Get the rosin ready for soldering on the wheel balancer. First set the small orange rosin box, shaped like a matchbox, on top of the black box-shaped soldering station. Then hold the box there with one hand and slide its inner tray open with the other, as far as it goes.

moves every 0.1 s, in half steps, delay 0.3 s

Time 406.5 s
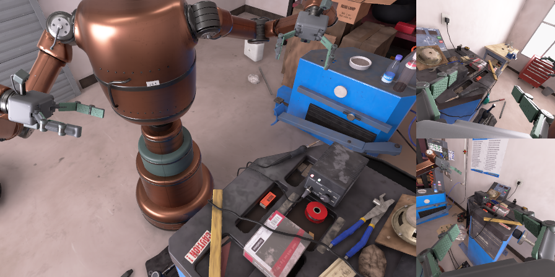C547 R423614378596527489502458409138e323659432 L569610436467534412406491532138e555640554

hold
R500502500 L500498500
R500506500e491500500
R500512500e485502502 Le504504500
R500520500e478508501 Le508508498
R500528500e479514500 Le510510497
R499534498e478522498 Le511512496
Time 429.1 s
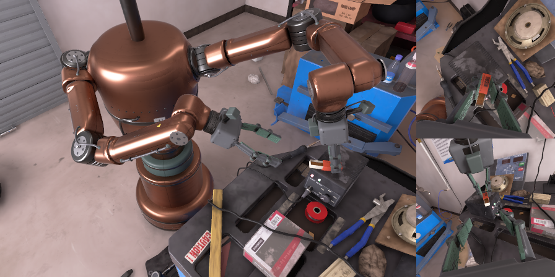C547 R540643378589542483482500402080e405655392 L584648367533594494481500402022e574595456

R461482517 L494482501
L490464503
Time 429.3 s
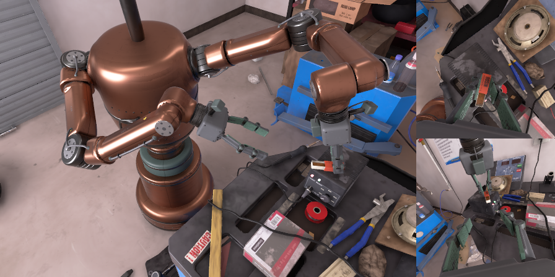C547 R531640382589542483481500402080e398655389 L585648366533594494481500402025e574595456

L482442508
L474428515500500500526
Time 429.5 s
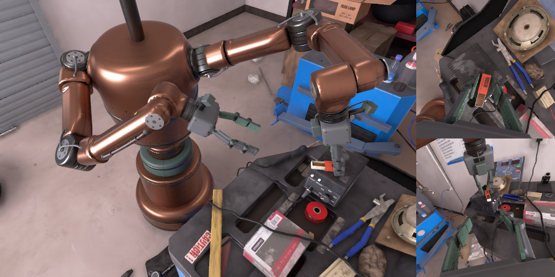C547 R526638384589542483481500402080e393655388 L585647366533594494481500402041e574595456

L459416530
L446410547
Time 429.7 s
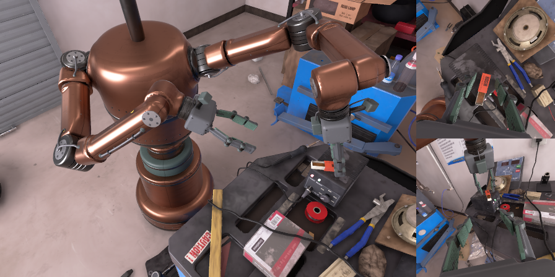C547 R525637384589542483482500402080e392655388 L584645367533594494481500402058e574594456

L437410559
L436416561
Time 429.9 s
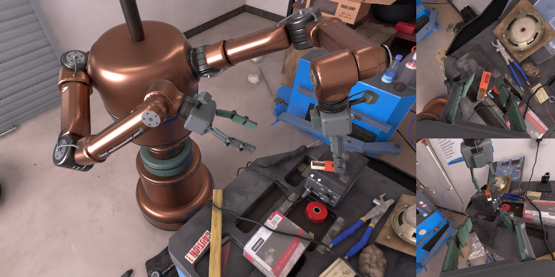C547 R525637384589542484482500402080e392654388 L582639368533594494481500402067e573593456

L447432553
L460450539
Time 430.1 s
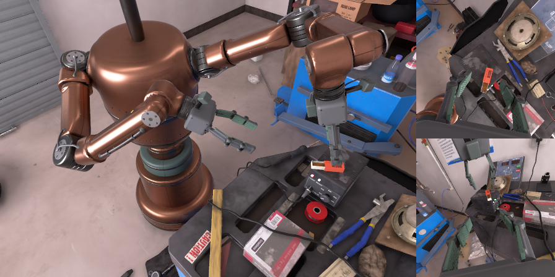C547 R525637384589542484482500402080e392654388 L578632371533594493481500402080e573592457

L476470523
L486484512
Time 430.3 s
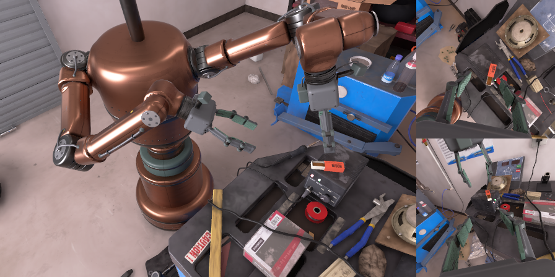C547 R525637384589542484482500402080e392654388 L573626376533594493481499402080e573591459

hold
hold
